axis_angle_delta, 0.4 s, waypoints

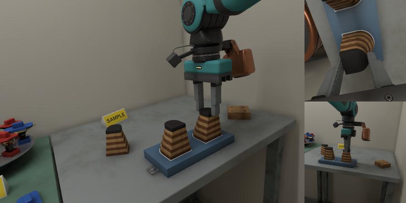R 524 160 101, 0 0 -100, 90 43 0, 40. Camera 93 328 263, 96 -7 -28, -10 -99 -11

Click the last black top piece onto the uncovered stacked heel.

position: 0.0 0.1 -1.3; gripper: 2.9
